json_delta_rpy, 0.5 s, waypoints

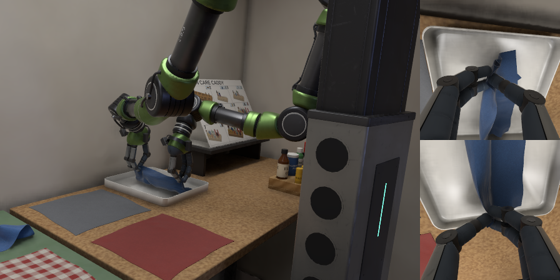R 465 -25 868, 0 -10 -100, 15 -98 10, 0, tips 0 -6 143, 12 6 145, -12 5 145. L 657 11 866, 8 -6 -100, 15 -99 7, 0, tips 0 6 141, 12 -6 144, -12 -6 144. Base. Camera -419 752 1226, 69 -70 -19, -71 -71 6

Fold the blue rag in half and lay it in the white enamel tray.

{"right": {"position": {"x": 5.3, "y": -35.4, "z": 34.4}, "rotation": {"roll": 1.6, "pitch": 1.4, "yaw": 0.0}, "thumb": {"thumb_x": 0.0, "thumb_y": 13.9, "thumb_z": -7.8}, "index": {"index_x": 0.0, "index_y": -12.5, "index_z": -5.9}, "middle": {"middle_x": 0.0, "middle_y": -11.3, "middle_z": -5.1}}, "left": {"position": {"x": 5.9, "y": -37.9, "z": 34.4}, "rotation": {"roll": 2.1, "pitch": 0.1, "yaw": 0.0}, "thumb": {"thumb_x": 0.0, "thumb_y": -12.0, "thumb_z": -6.1}, "index": {"index_x": 0.0, "index_y": 10.8, "index_z": -5.0}, "middle": {"middle_x": 0.0, "middle_y": 9.7, "middle_z": -4.2}}}
